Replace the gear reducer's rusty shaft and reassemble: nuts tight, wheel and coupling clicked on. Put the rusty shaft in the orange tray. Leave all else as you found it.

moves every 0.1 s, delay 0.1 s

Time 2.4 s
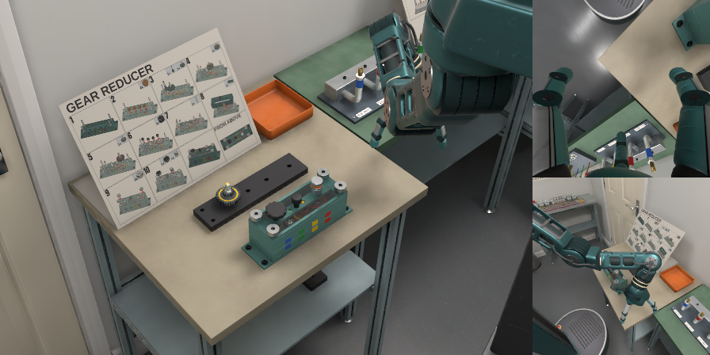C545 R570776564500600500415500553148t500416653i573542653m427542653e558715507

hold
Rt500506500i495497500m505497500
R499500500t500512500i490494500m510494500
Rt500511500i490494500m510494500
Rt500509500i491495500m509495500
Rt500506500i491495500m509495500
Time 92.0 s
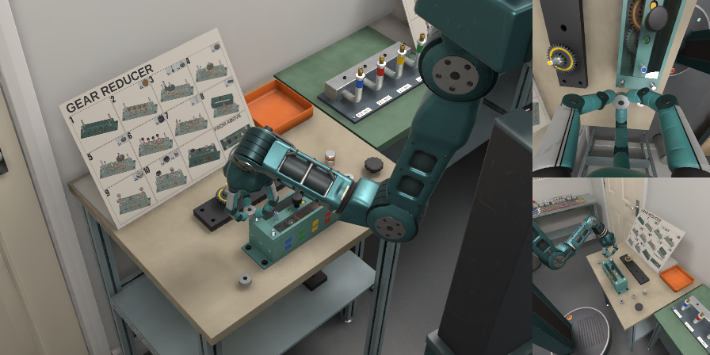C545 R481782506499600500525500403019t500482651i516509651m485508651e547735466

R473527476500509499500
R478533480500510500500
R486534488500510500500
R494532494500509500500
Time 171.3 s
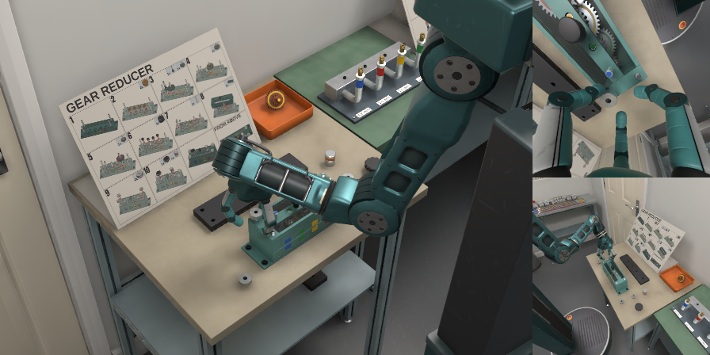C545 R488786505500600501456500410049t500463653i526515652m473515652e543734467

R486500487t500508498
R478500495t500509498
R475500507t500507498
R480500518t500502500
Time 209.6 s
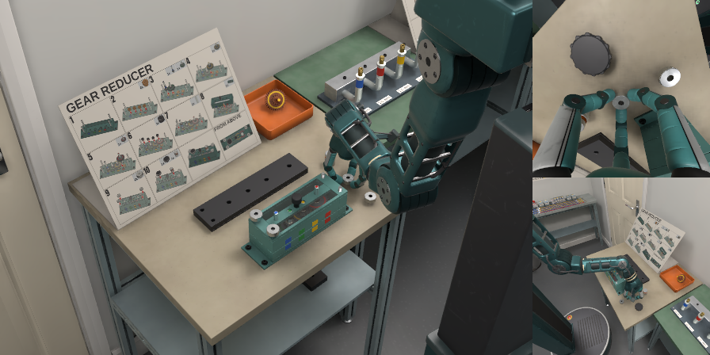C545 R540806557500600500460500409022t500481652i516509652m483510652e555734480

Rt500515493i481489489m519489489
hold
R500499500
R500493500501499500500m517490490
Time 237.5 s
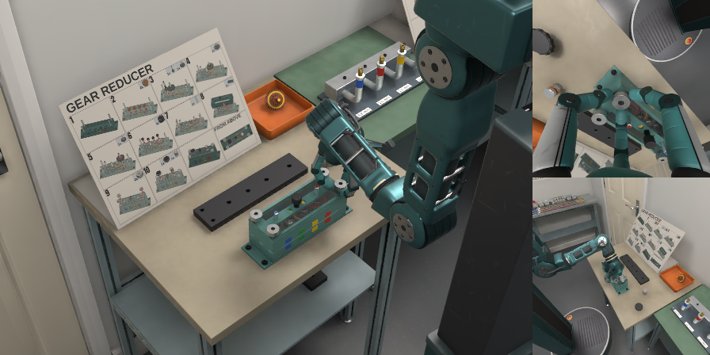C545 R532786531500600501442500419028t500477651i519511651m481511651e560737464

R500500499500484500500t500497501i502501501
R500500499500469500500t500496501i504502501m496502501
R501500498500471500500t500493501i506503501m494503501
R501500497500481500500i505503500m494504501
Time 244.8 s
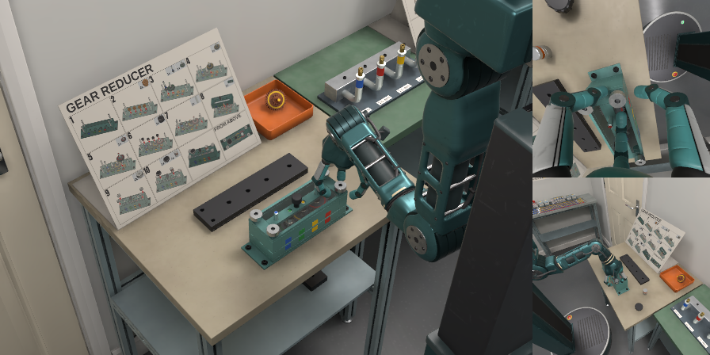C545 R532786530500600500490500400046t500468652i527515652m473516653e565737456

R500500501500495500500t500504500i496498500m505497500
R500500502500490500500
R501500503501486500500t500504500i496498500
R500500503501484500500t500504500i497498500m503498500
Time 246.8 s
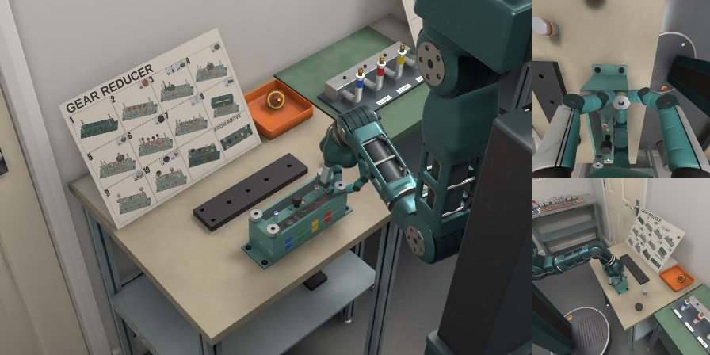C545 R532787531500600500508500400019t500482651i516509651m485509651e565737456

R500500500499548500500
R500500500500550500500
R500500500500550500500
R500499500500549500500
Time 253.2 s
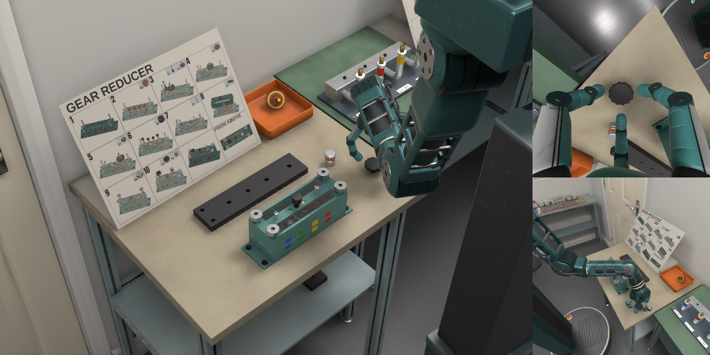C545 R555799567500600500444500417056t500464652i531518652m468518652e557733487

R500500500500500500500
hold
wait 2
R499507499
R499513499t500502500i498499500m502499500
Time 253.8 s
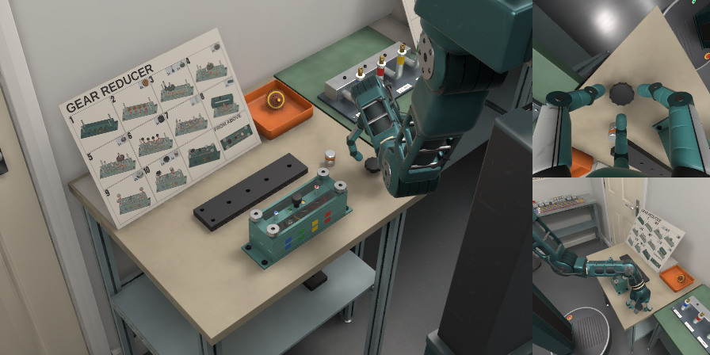C545 R556799567500600501444500417056t500464652i531518652m468518652e557733487

R499513500t500507500i493496500m507496500
R500510500t500511500i490494500m510494500
Rt500510500i491495500m509495500
Rt500506498i492495497m509495497
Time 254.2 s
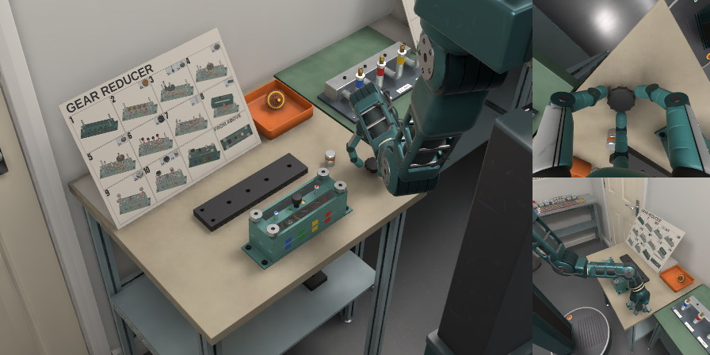C545 R555804567500600500444500417039t500472652i524514652m475514653e557732488

R500500500t500514494i481489490m519489490
Rt500523488i471483481m530483481
Rt500524488i469482480m531482480
Ri470483481
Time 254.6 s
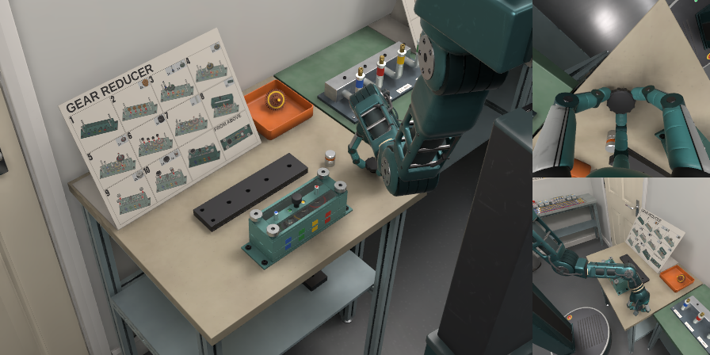C545 R555804567500600500444500417035t500474651i522513651m478513652e557732488

R500499500
R499495499500498500500
R497489497500496500500
R492481492499494500500
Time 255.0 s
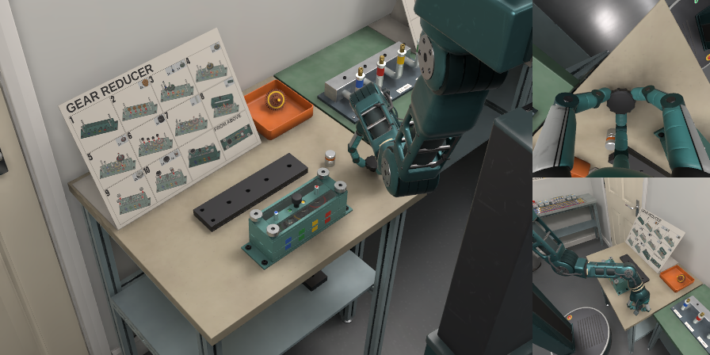C545 R555803566500600501446500416034t500475651i522513651m478513652e557732488

R486475486499493500500
R478472479500491500500
R473471474500490500500
R470471472500491500500
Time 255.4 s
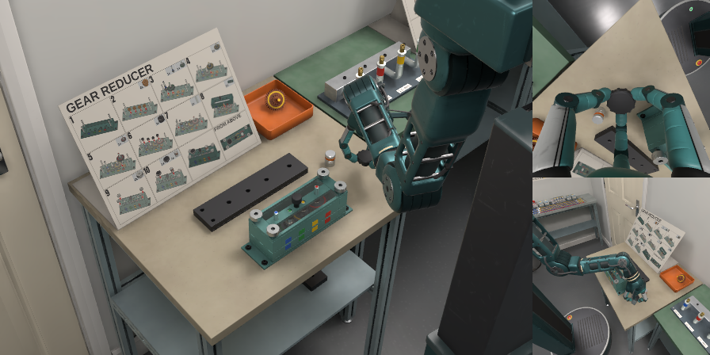C545 R546790558500600501458501409034t500475651i522513651m478513652e557735478

R469471471499491500500
R469471471499490501500
R468473471499490501500
R468478471499491500500
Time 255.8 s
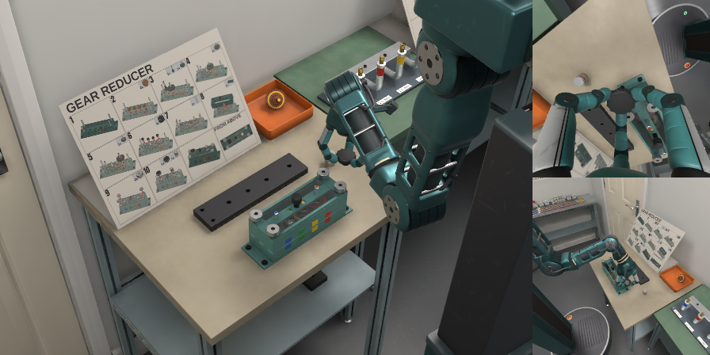C545 R533777545500600501472501404034t500475651i522513651m478513652e557736470

R468484471499491500500
R468491471499491501500
R468497470499490501500
R468500471499490500500
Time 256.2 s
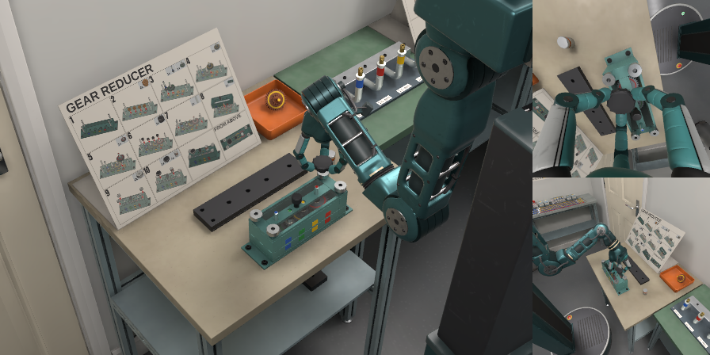C545 R519773531500600501486501401034t500475651i522513651m478513652e557737466

R469501471499491500500
R469502471499491500500
R469504471499491501500
R472509474500491501500
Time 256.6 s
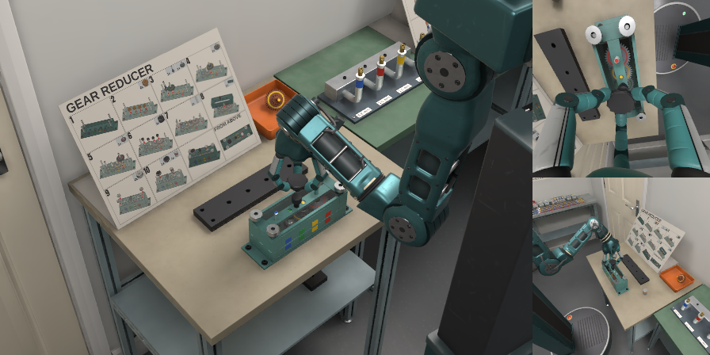C545 R507773520500600500499500400034t500475651i522513651m478513652e557737465

R477513479500491500500
R484511485499493500500
R490507491499496501500
hold
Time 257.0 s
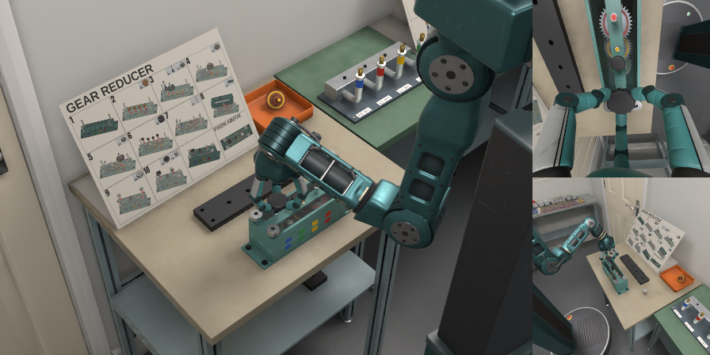C545 R498778511500600500511500401034t500475651i522513651m478513652e556737464

R499501499
R500500500
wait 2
R500503500
R500506501
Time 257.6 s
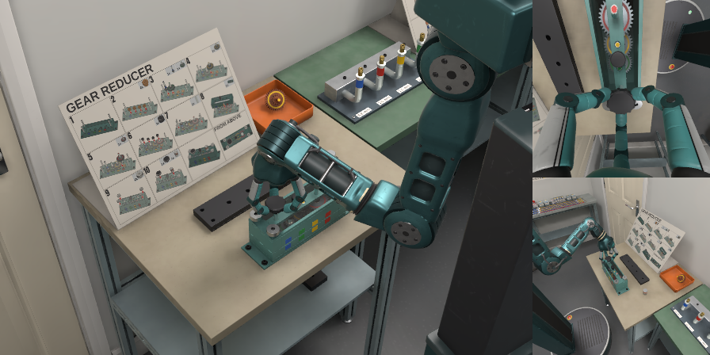C545 R497778511500600500511500401034t500475651i522513651m478513652e556737464

R500506501
R500505500
R500503500
hold
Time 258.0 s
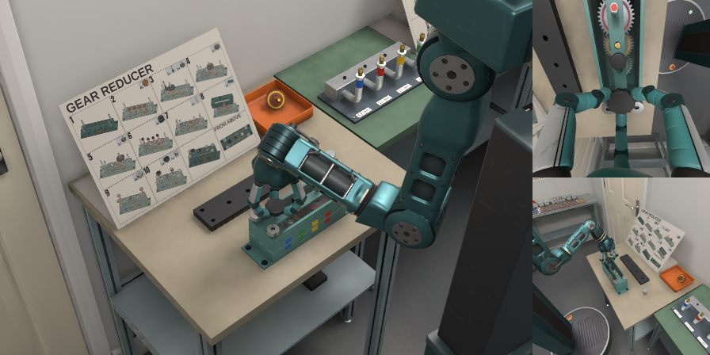C545 R498781511500600500511500401034t500475651i522513651m478513652e557737464

hold
hold
R500503500
R500506500
R500509500
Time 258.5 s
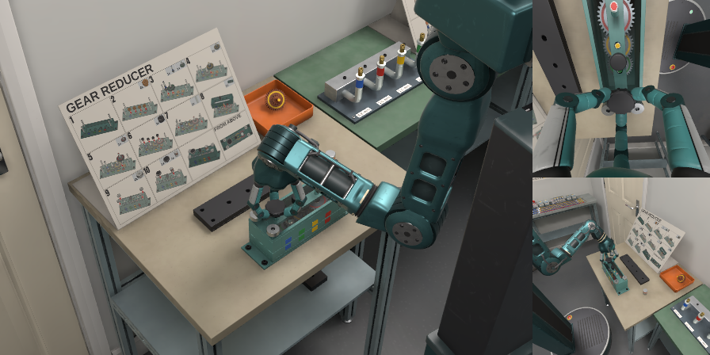C545 R498782511500600500511500401034t500475651i522513651m478513652e557737464

R500510500
R500509499
R500511499
hold
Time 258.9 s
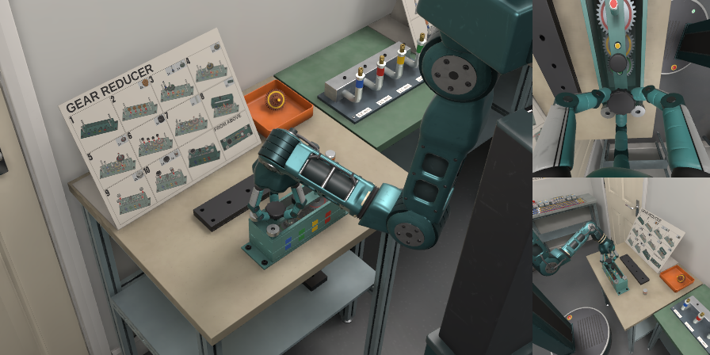C545 R498784511499600501511501401034t500475651i522513651m478513651e557737463

R499509500
R499506500
R499502500
R499498500
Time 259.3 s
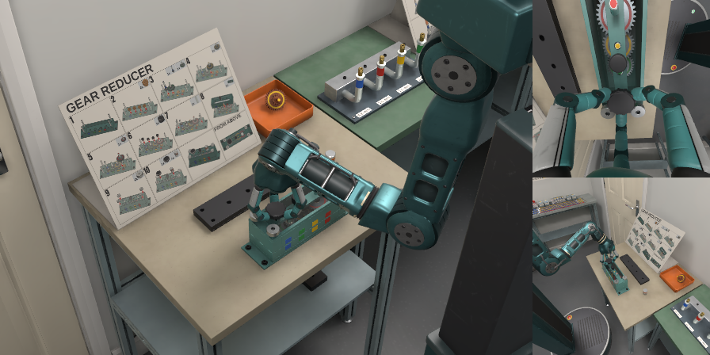C545 R498783511499600500511501401034t500475651i522513651m478513651e557737463

R499495500
R500495500
hold
hold
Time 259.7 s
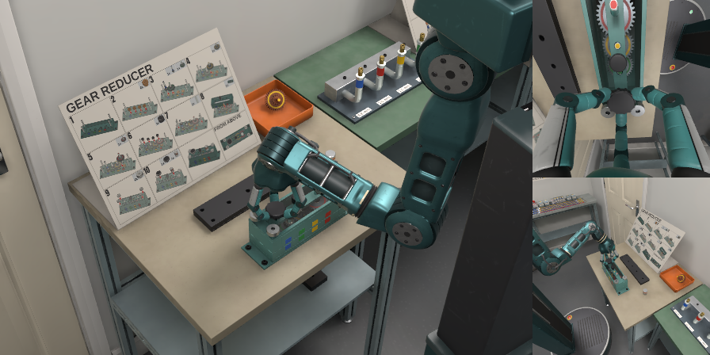C545 R498783511500600500511500401034t500475651i522513651m478513651e557737463

R499498500t500512495i484491492m516490492
R499500500t500501500i499500500m501500500
Rt500499500i501500500m499500500
R500501499t500499500i501500500m499501500
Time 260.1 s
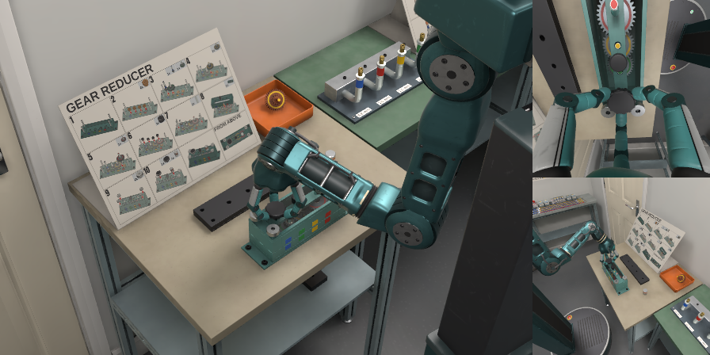C545 R497783511500600500511500401037t500473651i523513652m477513652e557737464

Rt500498499i501500499m499501499
R500501500i501501500m498501500
R500500500t500492500i507504500m494504500
Ri508505501
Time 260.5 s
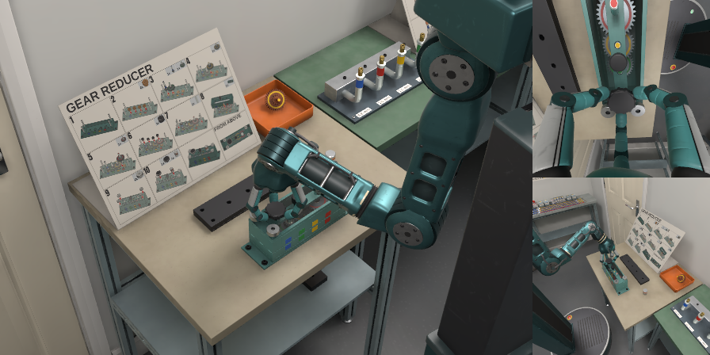C545 R497783511500600500511500401044t500469651i526515652m474515652e557737463

Rt500495502i506503501m495503501
Rt500498501
hold
hold
R500495500t500504500i495497500m505497500
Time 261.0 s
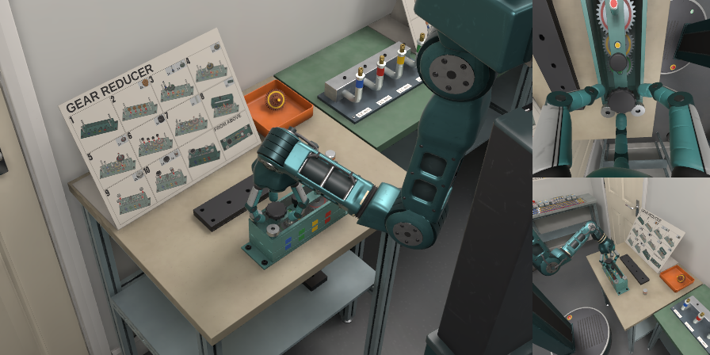C545 R497783511500600500511500401056t500464652i532518653m469518653e557737463

R501489501
R503484505500501500500t500504500m505497500
R506482511500502500500t500504500i496498500m503498500
R511488520500503500500t500503499i495497498m505497498
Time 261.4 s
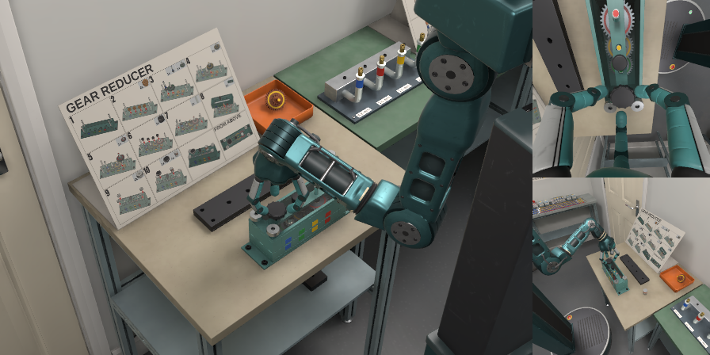C545 R499777513499600500509500400044t500469652i527515653m474515653e556737464

R516496529500504500500t500511497i485491494m515491494
R519499535500504500500t500501500i498499499m502499499
R521500538500504500500t500508498i491495497m509495497
R522500539500505499500t500496502i507504503m492505503
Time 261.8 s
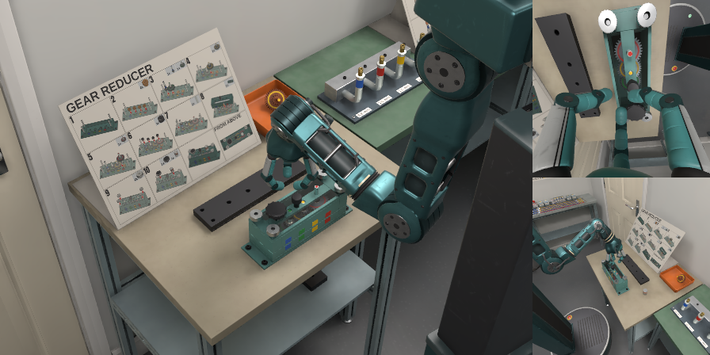C545 R506776528499600499503499400028t500475651i519511650m482510650e554736468

R522500540501505499500
R522504539501504500500
R521509539501504500500
R521518539501505500500
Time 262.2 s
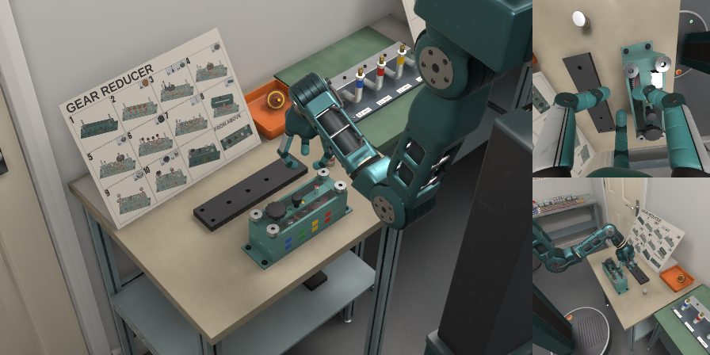C545 R516778545499600499496499400039t500472652i524514652m476514652e552735475

R522526539501505500500
R522530539501504500500
R520530539501504500500
R518526535501503500500
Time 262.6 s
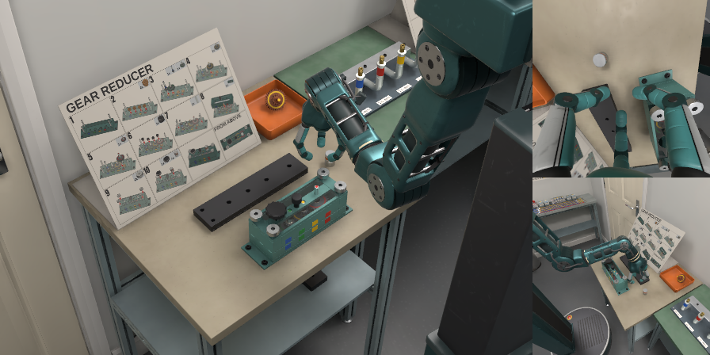C545 R525790563499600499490499401040t500472652i524514652m475514652e551733486

R516521530501502499500
R512514521501502499500
R507508512
R503503505
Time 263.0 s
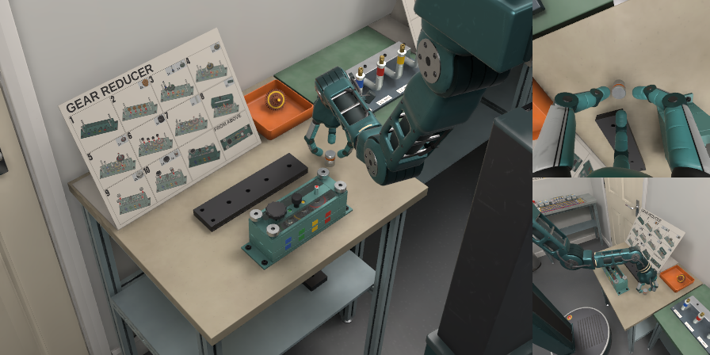C545 R530796572500600499487499401040t500472652i524514652m475514652e550730493

hold
hold
hold
hold
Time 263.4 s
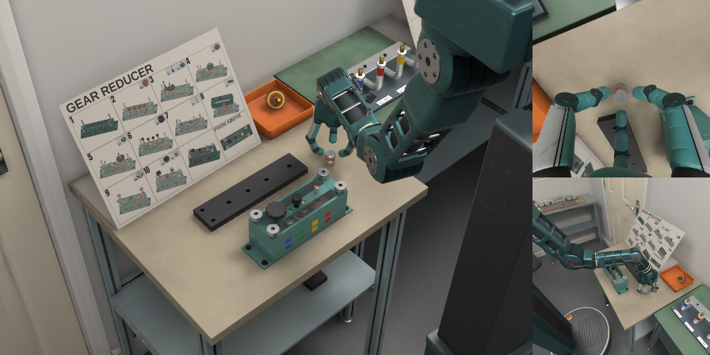C545 R531797573500600500487500401040t500472652i524514652m475514652e550729494

R499508500
R498515500t500503500i498499500m502499500
R498515499t500508500i494496500m507496500
R499511499t500512500i490494500m510494500
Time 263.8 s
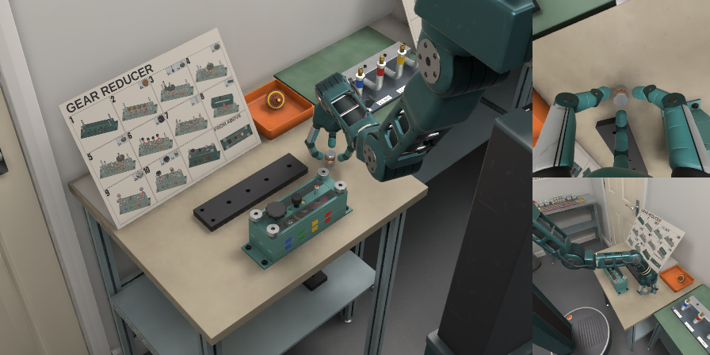C545 R530802573500600500487500401035t500475653i522513652m477513652e549729495

R500506500t500508500i493496500m507496500
Rt500507497i491495496m509495496
Rt500515492i481489489m519489489
Rt500523486i471483479m529483479
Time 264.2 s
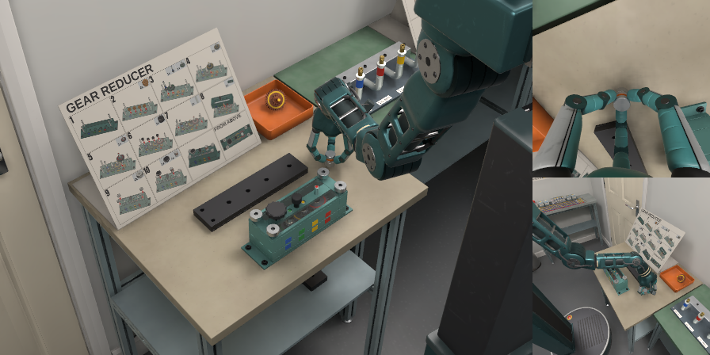C545 R530803573500600500487500401019t500483652i516509652m484509652e549729495

Rt500524486i471483478m530483478
Ri471483479
R500499500
R500494500
R500487499500501501500
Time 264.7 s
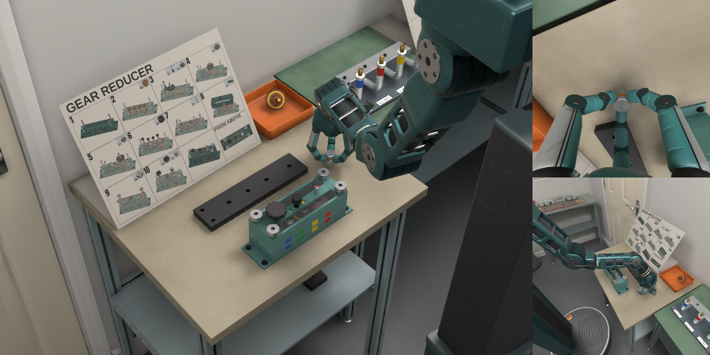C545 R530803573500600500487500401017t500484651i515509651m485509651e549729495

R500478499500502501500
R500471498500502500500
R498469492500503500500
R495468484500504500500
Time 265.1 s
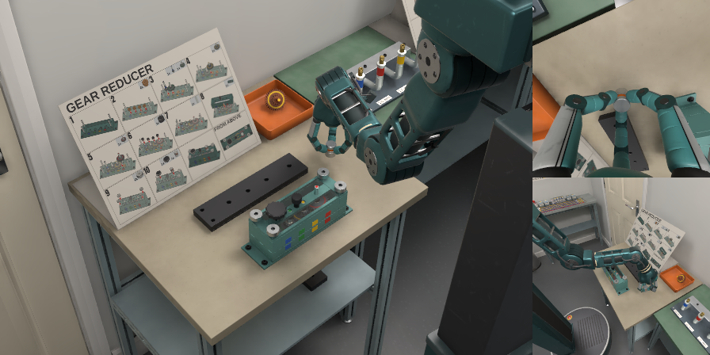C545 R530792572499600501484500401017t500484651i515509651m485509651e550730492

R492468473500504499500
R490470463499504499500
R489477457499504500500
R488485455499504500500
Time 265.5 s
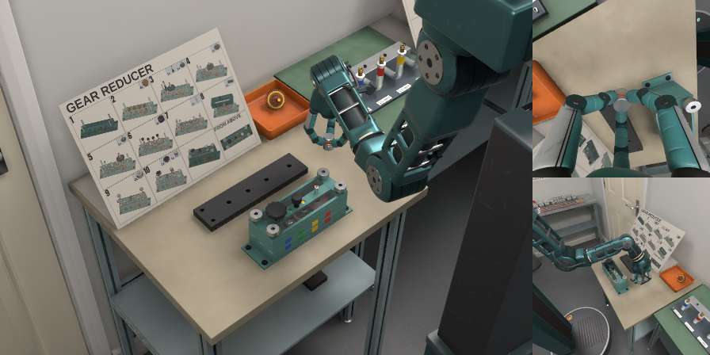C545 R526779559500600501478501402017t500484651i515509651m485509651e552734481

R488493454499504500500
R488498456499504500500
R489501459499504500500
R491502464
